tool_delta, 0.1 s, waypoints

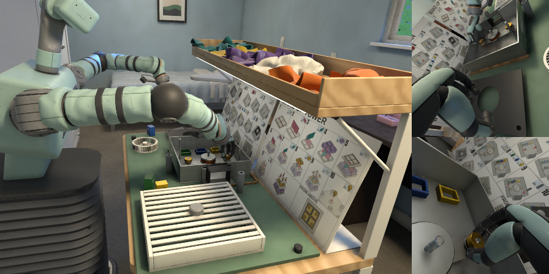R 99 473 1000, 10 98 15, 56 -18 81, 21, tips 11 23 104, 18 56 106, 3 56 105. L -146 375 1271, 1 100 0, -82 0 57, 19, tips 14 -17 90, 14 -61 92, 5 -36 62. Base. Camera 521, 2 37 93, 100 -4 0

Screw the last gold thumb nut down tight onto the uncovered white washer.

R500500500499488562485t503512497i499490497m500497499 L500500500500500500501t499500500i501500500m500500500 B500500500
